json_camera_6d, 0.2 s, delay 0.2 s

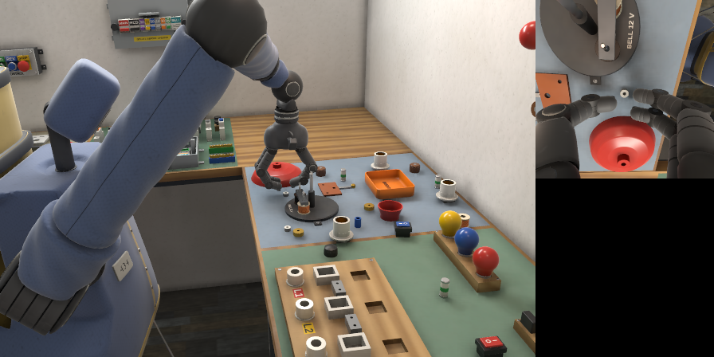R 46 20 1314, 0 92 39, -99 4 -11, 21, tips 0 -23 159, 15 21 161, -15 20 160. Base. Camera 571, -4 -92 -40
{"arm": {"position": [0.046, 0.020, 1.314], "rotation": [0.121, 0.385, -0.915, -0.993, 0.044, -0.112], "gripper": 0.021, "thumb": [0.000, -0.023, 0.159], "index": [0.015, 0.021, 0.161], "middle": [-0.015, 0.020, 0.160]}, "base": [0.000, 0.000, 0.000]}

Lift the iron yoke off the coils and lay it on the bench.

{"arm": {"position": [0.058, -0.010, 1.264], "rotation": [0.121, 0.384, -0.915, -0.993, 0.055, -0.108], "gripper": 0.020, "thumb": [0.000, -0.022, 0.158], "index": [0.015, 0.021, 0.160], "middle": [-0.015, 0.020, 0.160]}, "base": [0.000, 0.000, 0.000]}
